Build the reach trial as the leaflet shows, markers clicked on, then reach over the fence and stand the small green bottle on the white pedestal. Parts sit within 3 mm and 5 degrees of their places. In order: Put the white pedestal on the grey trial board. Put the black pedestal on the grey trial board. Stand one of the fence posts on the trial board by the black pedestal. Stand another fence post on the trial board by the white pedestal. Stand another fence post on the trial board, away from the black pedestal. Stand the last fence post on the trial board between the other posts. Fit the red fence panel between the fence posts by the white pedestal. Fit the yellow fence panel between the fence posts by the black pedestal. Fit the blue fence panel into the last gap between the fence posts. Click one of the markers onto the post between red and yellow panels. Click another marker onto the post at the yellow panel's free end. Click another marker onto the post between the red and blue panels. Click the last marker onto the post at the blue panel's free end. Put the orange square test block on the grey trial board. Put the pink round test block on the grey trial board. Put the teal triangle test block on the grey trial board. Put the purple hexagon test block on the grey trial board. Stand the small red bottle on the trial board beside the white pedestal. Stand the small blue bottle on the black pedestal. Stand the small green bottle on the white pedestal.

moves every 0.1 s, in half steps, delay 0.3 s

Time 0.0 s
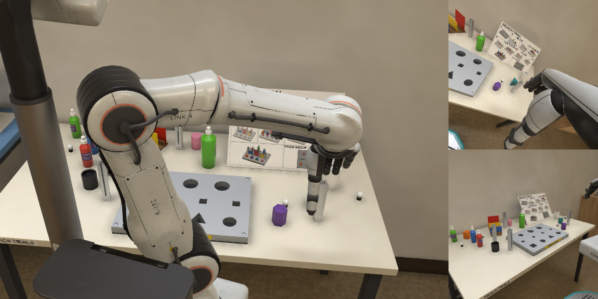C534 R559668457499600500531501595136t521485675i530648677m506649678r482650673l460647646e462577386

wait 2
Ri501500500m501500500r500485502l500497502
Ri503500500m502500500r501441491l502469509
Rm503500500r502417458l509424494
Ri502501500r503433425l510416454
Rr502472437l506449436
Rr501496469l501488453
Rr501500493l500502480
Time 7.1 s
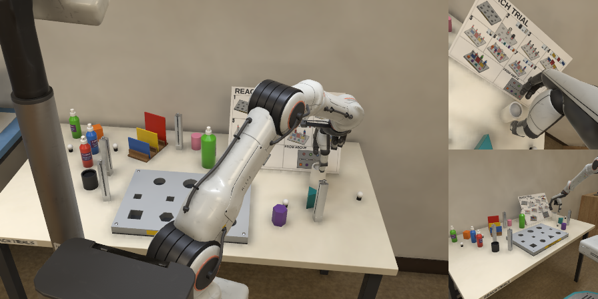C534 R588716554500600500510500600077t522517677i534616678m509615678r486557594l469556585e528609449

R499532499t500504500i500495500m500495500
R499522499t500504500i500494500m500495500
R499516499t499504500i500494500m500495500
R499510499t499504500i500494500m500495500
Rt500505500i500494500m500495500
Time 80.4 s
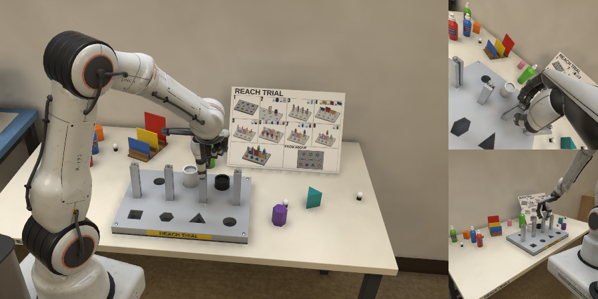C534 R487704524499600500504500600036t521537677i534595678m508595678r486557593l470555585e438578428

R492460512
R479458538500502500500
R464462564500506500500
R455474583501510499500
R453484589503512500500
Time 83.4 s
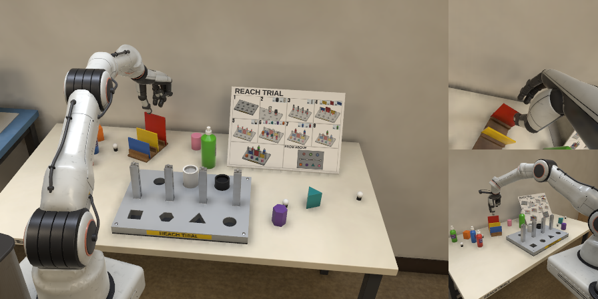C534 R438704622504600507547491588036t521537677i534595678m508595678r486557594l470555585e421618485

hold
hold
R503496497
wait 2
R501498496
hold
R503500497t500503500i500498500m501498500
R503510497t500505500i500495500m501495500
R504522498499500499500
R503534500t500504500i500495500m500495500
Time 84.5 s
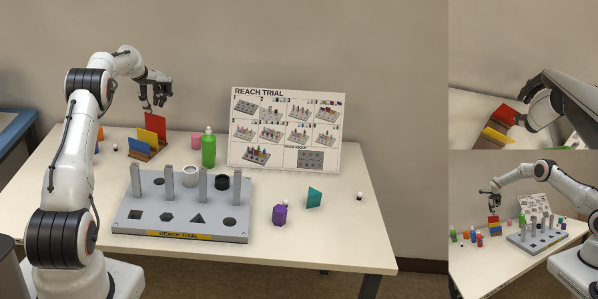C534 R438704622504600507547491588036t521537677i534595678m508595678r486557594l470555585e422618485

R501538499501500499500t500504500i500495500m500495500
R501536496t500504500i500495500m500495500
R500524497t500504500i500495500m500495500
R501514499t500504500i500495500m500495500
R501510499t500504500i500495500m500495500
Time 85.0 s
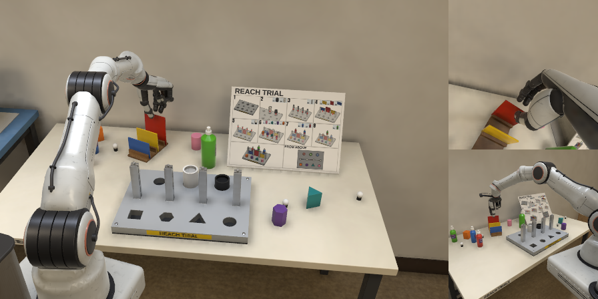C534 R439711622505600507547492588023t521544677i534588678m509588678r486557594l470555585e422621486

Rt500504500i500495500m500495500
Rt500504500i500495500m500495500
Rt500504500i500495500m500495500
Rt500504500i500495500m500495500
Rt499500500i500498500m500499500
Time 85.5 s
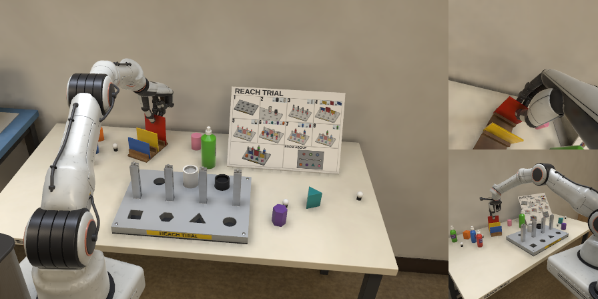C534 R439716622505600507547491588008t522550677i534580678m509580678r486557594l470555585e422623487

Rt501512496i498494497m499495497r500501498l500500498
Rt503526490i497489495m498490494r500500496l501500496
Rt504534485i496485493m498485492r500500496
Rr500500496l501501496
Ri496484493m500485492r500500496l501501496
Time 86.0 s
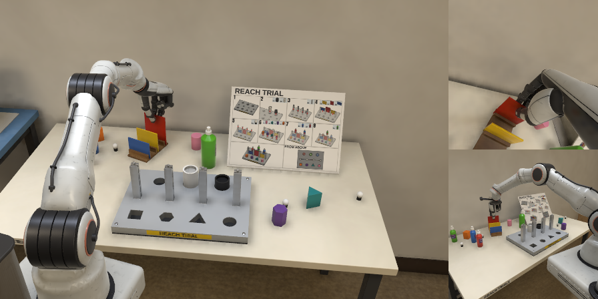C534 R439715622506600507547491588000t521553677i534575678m509575678r486557593l470555585e422622487

Rm500485492r500501496
Rr500501496l500501497
Rr500501496l500501497
R501488496
R501476496r499501497l500501497
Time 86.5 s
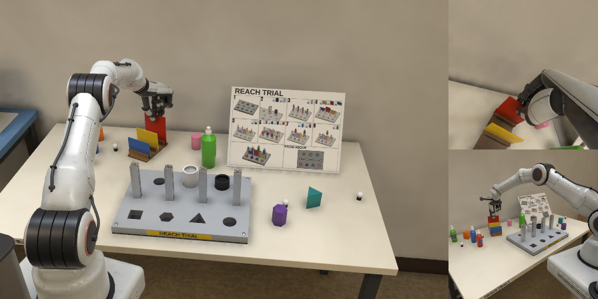C534 R439715622506600507547491588000t522556676i533574678m510575677r486557586l470556578e422623487

R503470497
R501470499r500502498l500501498
R501470499
R501466496r500502499l500501499
R505454488
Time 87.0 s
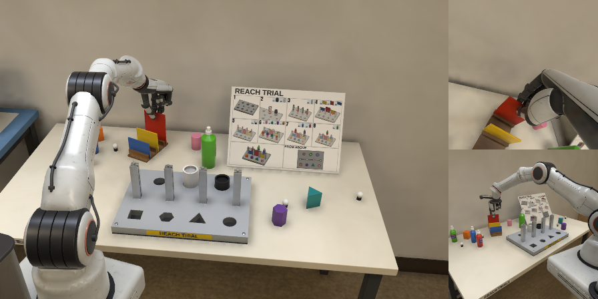C534 R439712622506600507547491588000t522556676i534574678m510575677r486558581l469558574e422621486

R510438477499498501500
R519428455500494503500
R529428435502492504500
R535434419503490505500
R539442411502488507500
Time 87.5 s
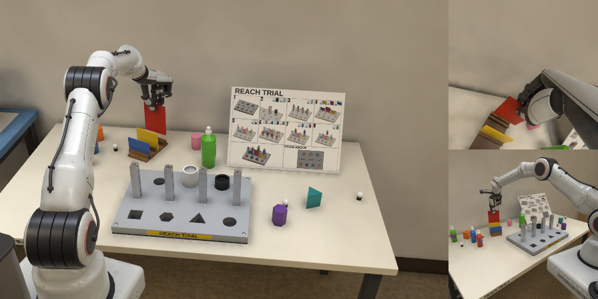C534 R439701620505600507546491588000t522556676i534574678m510575677r486561580l469560572e422615483

R542454408499488507500
R542460408499488507500
R541464406499488507500
R543466404499490507500
R545470401499488507500
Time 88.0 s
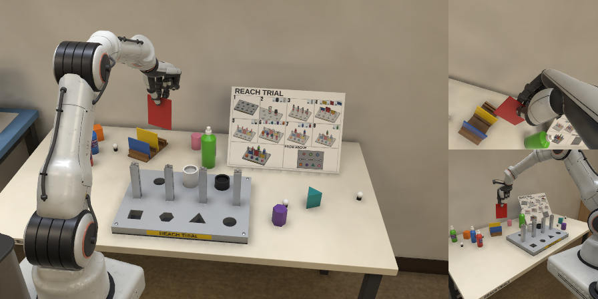C534 R448685600500599511538490592000t522556676i534574678m510575677r486561580l469560572e427593462

R544472400499488507500
R543474401499488507500
R543474404499488507500
R543476404498488509500
R544476403498488509500
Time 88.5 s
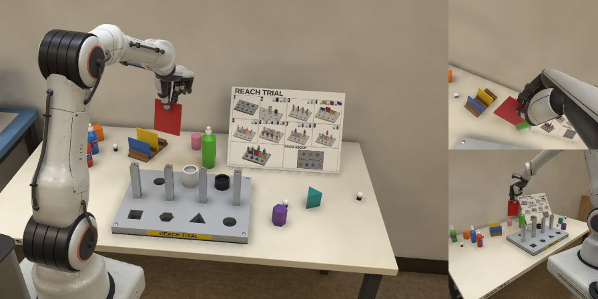C534 R459676575494599512529490595000t522556676i534574678m510575677r486561580l469560572e430581440

R543478401499488507500
R543478401497488506500
R543482401497488506500
R540486407497490506500
R535496422496492504500
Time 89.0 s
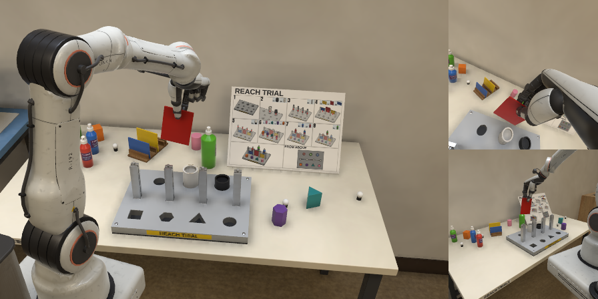C534 R470670549487598513519490598000t522556676i534574678m510575677r486561580l469560572e428576423

R526504440
R515514465
R506520484
R503520494
R501514499
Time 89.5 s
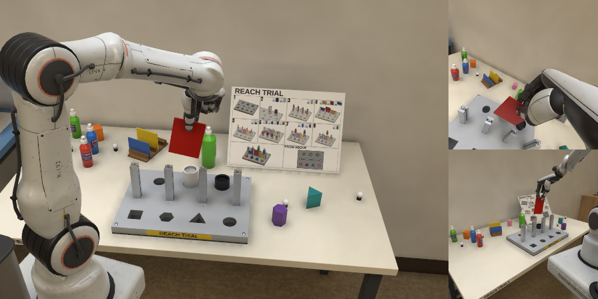C534 R479667527483598512512490599000t522556676i534574678m510575677r486561580l469560572e425574414

R499506499499500501500
hold
hold
hold
hold
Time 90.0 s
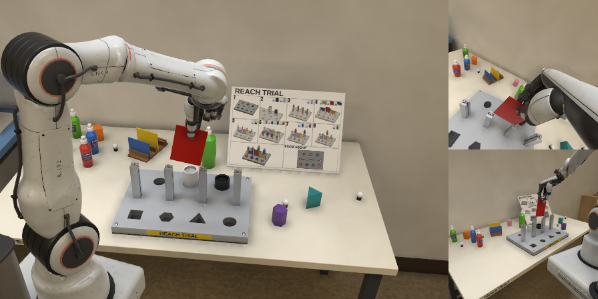C534 R480671525482598510512492599000t522556676i534574678m510575677r486561580l469560572e426574415

hold
hold
R500500500
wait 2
R499498499
hold
R499498499501500499500
R499502499504500498500
R497506497507502498500
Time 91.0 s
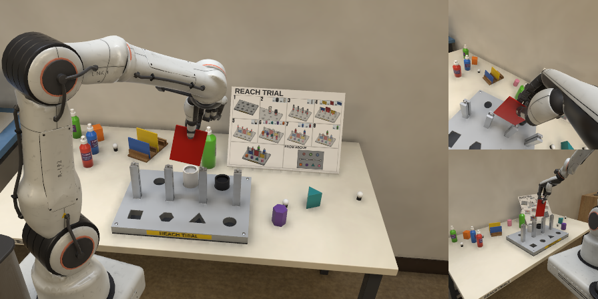C534 R480672525482598510512492599000t522556676i534574678m510575677r486561580l469560572e427574415

R498510496506502500500
R500510497
R500512497
R499510499
R499510499
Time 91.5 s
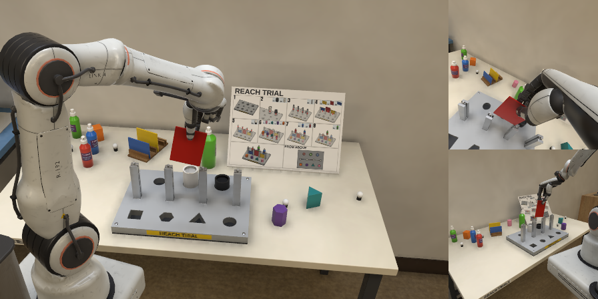C534 R479673525483597514513488598000t522556676i534574678m510575677r486561580l469560572e426574414

R500510500
R501510499500500497500
R499508499500500494500
R493506499501500493500
R490506499500502492500
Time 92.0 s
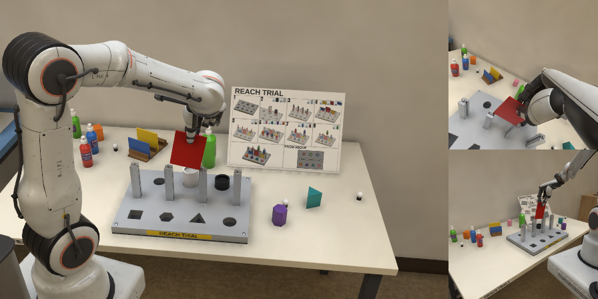C534 R480677525483598514512488599000t522556676i534574678m510575677r486561580l469560572e427574415

R490506499498502490500
R489504501500500492500
R487504499500498492500
R490504499501500490500
R490504499500500492500
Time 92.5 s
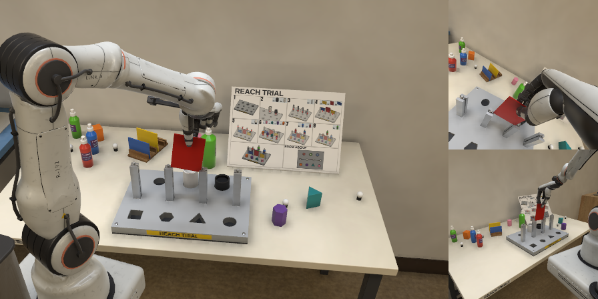C534 R478679526491599513512488599000t522556676i534574678m510575677r486561580l469560572e424574413

R489506498500500492500
R489506501500500492500
R489506501500500492500
R492504500
hold
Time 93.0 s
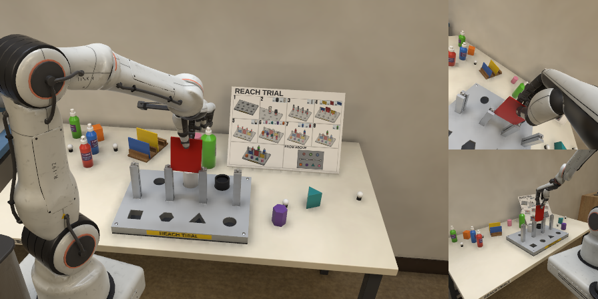C534 R475681526498599513511488599000t522556676i534574678m510575677r486561580l469560572e422574411

hold
hold
R500516497
R500534497
R500548497
R500554497501500499500
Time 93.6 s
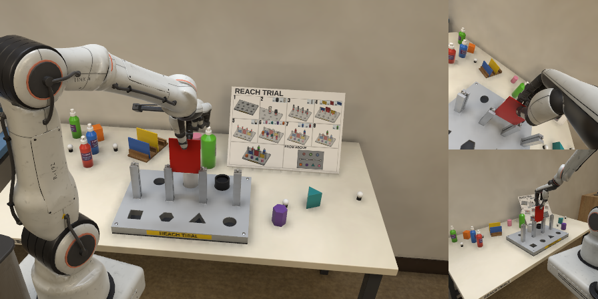C534 R474681526501599512511488599000t522556676i534574678m510575677r486561580l469560572e421574410

R500558497
R499558499
R499556499
R500554497
R500544497
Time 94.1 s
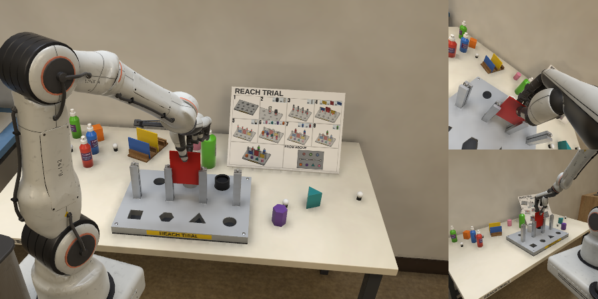C534 R474694525502599512510488599000t522556676i534574678m510575677r486561580l469560572e426574416

R500532497
R500522497t503531487m498484491
R500514497
R500504500
R499500499499500499500
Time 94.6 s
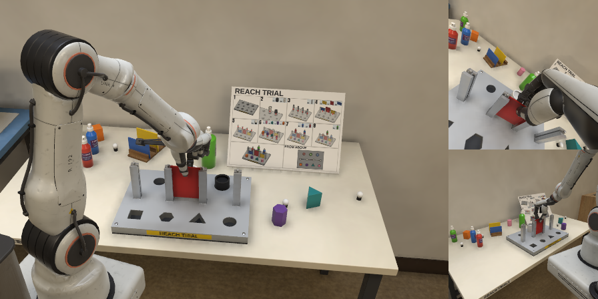C534 R474708525502599513510487599000t522556676i534574678m510575677r486561580l469560572e432576424

hold
hold
Rt503524491i497488495m498488494
Rt501508497i499496498m499496498
Rt500499500i500501500m500501500
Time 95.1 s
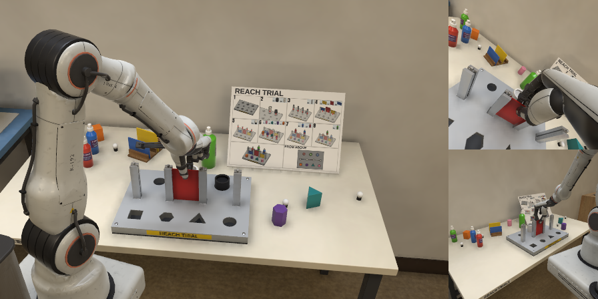C534 R474709525502599512510488599000t522555676i534574678m510575677r486561580l469560572e432576425

Rt500499500i500501500m500501500
Rt500499500i500502500m500502500
Rt500498500i500502500m500502500
Rt500495500i500507500m500507500r500499502l500499502
Rt500489500i500512500m500512500r500498506l500500504
Rt500485500i500516500m499516500r500498505l501498504
Rt500490500m499511500r500498509l501497508
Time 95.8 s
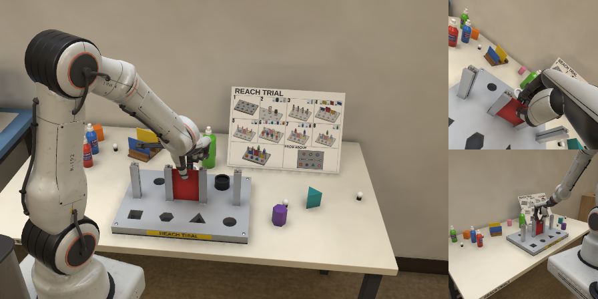C534 R474710525502599512510488599004t522553676i534578678m510578678r486561580l469560572e432576425

hold
Rr500499506l500501504
Rl501500502
Rr500500502
hold
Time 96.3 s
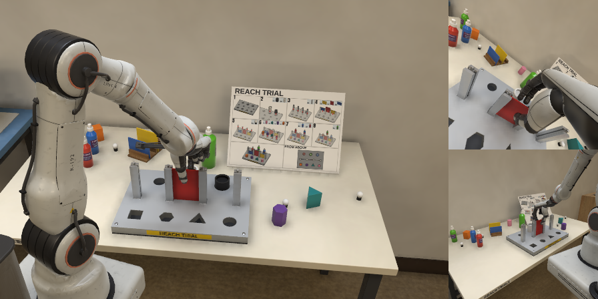C534 R474710525502599512510488599036t521538676i534595678m509595678r486557590l469556581e432576425

Rl500499501
R501496499
R501488499
R501476499
R499470499
R499468499
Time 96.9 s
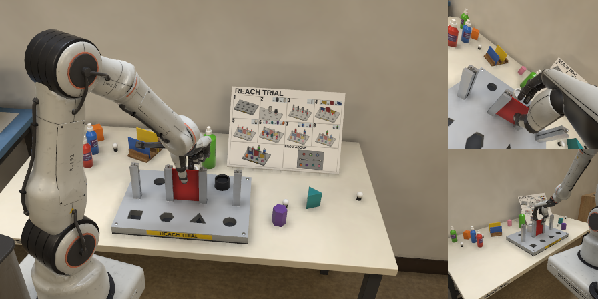C534 R474709525502599512510488599036t521538676i534595678m509595678r486557593l469555584e432576425

R499462501
R495454509
R482448529500502497500
R470450551498506496500
R469464556498506496500
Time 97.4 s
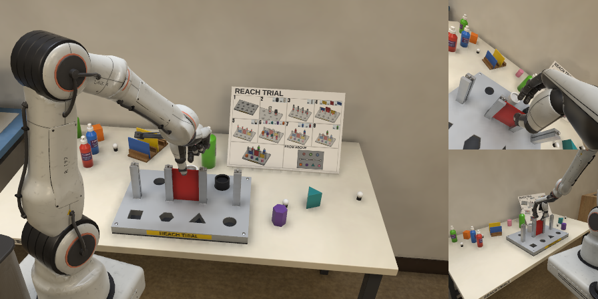C534 R474700526502599512511488599036t521538676i534595678m509595678r486557594l469555584e428575420

R473484548498506496500
R474494541501506496500
R474492541501506496500
R477494538500506497500
R479496535500506497500
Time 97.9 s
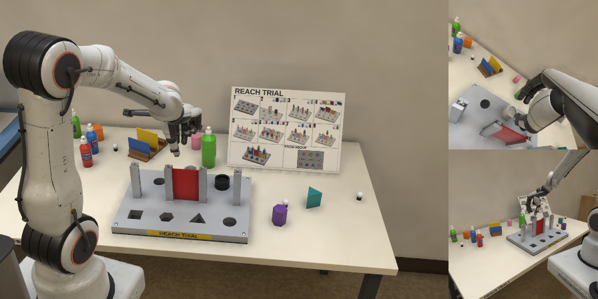C534 R467692538507599510515489598036t521538676i534595678m509595678r486557594l469555584e426575419

R479500532500504497500
R480502531500504497500
R480502531501504496500
R480502531501504496500
R481502534500506497500
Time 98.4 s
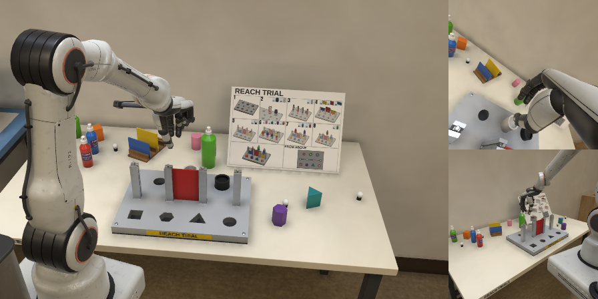C534 R462692548510599509519490598036t521538676i534595678m509595678r486557594l469555584e426576425

R478504537500506497500
R477506541500506494500
R477506544500506494500
R474508550500506494500
R464514567498510493500
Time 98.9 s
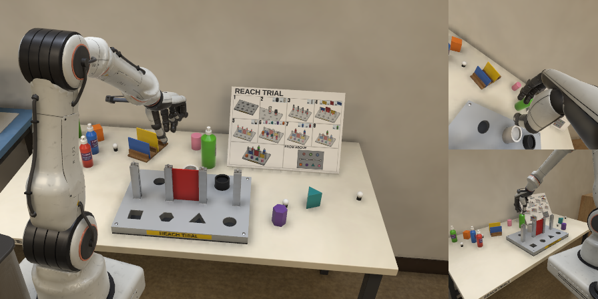C534 R457693558514599507523490597036t521538676i534595678m509595678r486557594l469555584e426578433

R452520586498512490500
R449522594498512490500
R449524594498512490500
R450524592497514489500
R450526592497514489500
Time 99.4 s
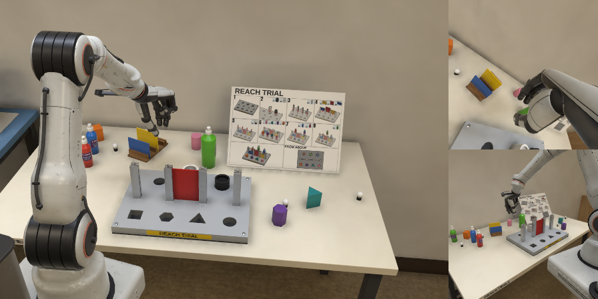C534 R446699579522598502532491594036t521538676i534595678m509595678r486557594l469555584e422587454

R451528591498512490500
R455530583500508492500
R463530566500506494500
R473528548
R486522531
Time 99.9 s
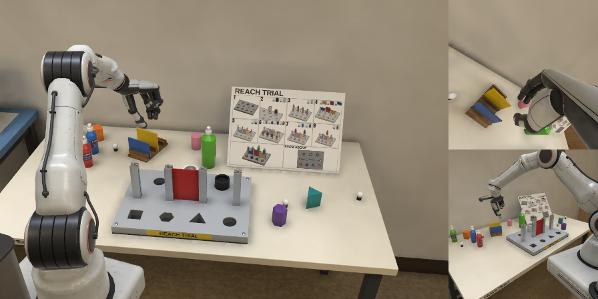C534 R434706601529595494542492590036t521538676i534595678m509595678r486557594l469555584e415603474

R494518516
R497514506
R500510500
R500506497
hold
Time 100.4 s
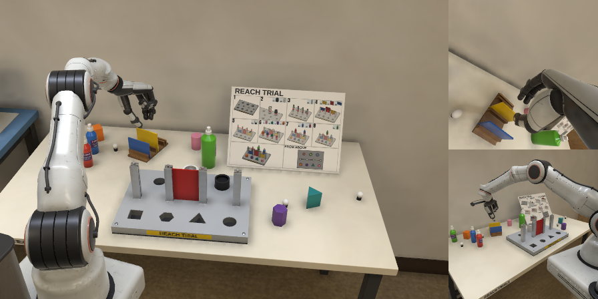C534 R429713611531595493544492589036t521538676i534595678m509595678r486557594l469555584e411620485

hold
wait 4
R503496497
R504496496
hold
hold
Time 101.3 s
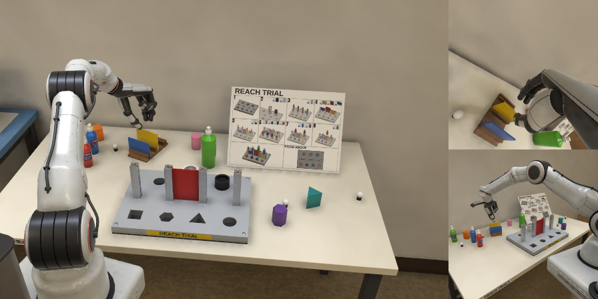C534 R429714611531595494544492590036t521538676i534595678m509595678r486557594l469555584e410620485

R503510497499500499500
R504522496t500503500i500496500m500496500
R503536497
R503536497500500500500t500503500i500496500m500496500
R503532497t500503500i500496500m500496500
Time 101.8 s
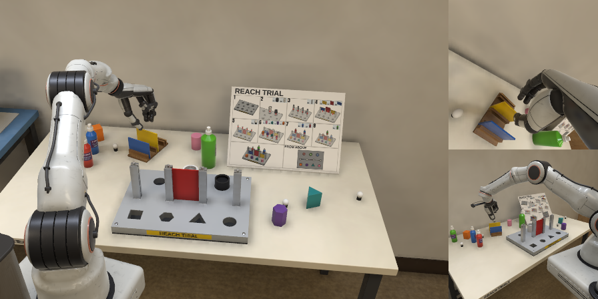C534 R429715611531595493544492590036t521538676i534595678m509595678r486557594l469555584e411620485

R501524499i500496500m500496500
R501516499t500503500i500495500m500496500
R500510497500500500500i500495500m500496500
Rt500503500i500495500m500496500
Rt499503500i500495500m500495500
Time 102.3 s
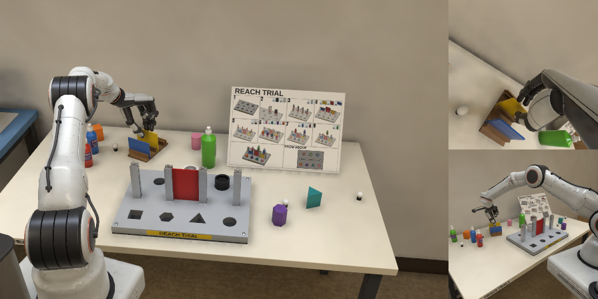C534 R430724611532595493544492590024t522542676i534588678m509588678r486557594l469555584e410624487

Rt499503500i500495500m500495500
Rt500503500i500495500m500495500
Rt500503500i500495500m500495500
Rt500503500i500495500m500495500
Rt500503501i500496500m500495500
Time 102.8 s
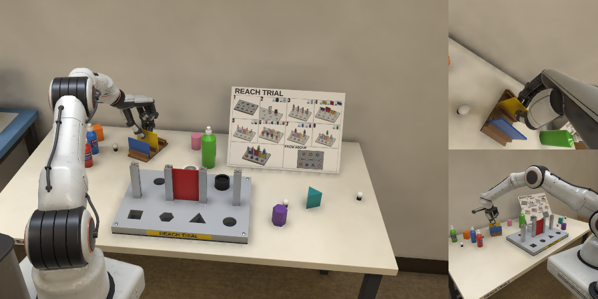C534 R430725610532595492544493590012t521547676i534580678m509580678r486557594l469555584e410625488

Rt500504501
Rt500505500
Rt501507498i499496499m499497499
Rt502519493i497489496m499491495r500501497l501501497
Rt503530488i495484493m498485492r500500496l501501496
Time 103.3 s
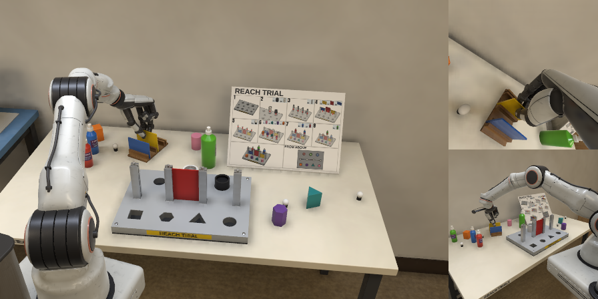C534 R430725611532595492544492590002t521551677i534574679m509574678r486557594l469555584e410625488

Rt504533486i495483492m498484491r500500496
Rt504533486i496482492m498483491r500500496l501501496
R501496499r499500496
R501486499r499501496l501501497
R503476497i494483493r500501496l500501497
R501468496
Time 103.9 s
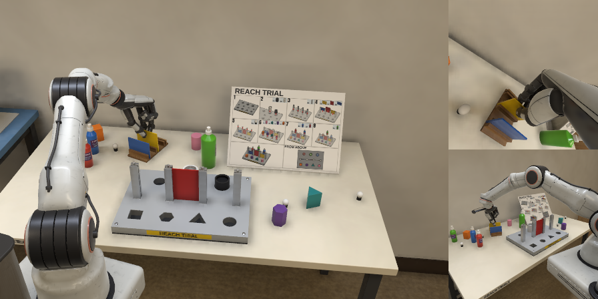C534 R430725611532595492544493590000t520554676i533572678m504572677r486557589l470557579e410625488

R501468496t503534486r500501496l500501497
R500466497
R504464493
R509450475501496501500t502534486i494482492r499502498l500501499
R513432455502492504500
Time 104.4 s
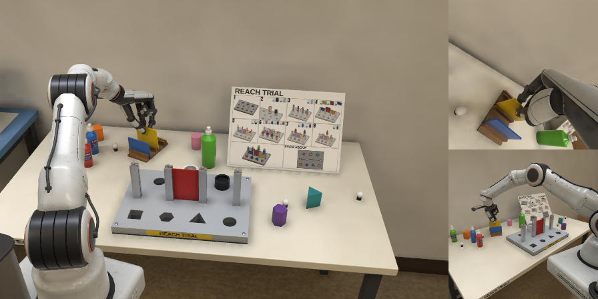C534 R430720610532595493544492590000t521553677i534572678m502571677r486558583l470558575e410622486

R519422437502488507500
R523422426502486507500
R527422419503484508500t502533486m505484491r500501499
R526422416502484510500
R529422413499484510500
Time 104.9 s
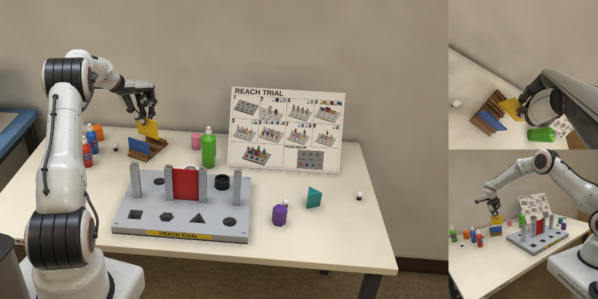C534 R432704601529596497537492592000t520553676i531573678m502571677r486560580l469560573e415601472

R528424415499484510500
R527428419500484508500t501533486i498480491
R524436428499488507500
R518452447497492506500
R511468464t499535485i492483492m505483490
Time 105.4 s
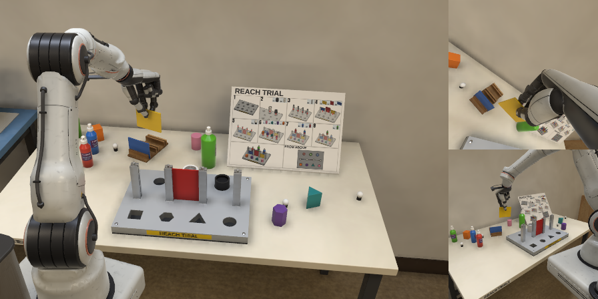C534 R438685581523597503524491597000t520553676i531573678m502570677r486561579l469560572e420584450

R506484481
hold
hold
Rm503484491
hold
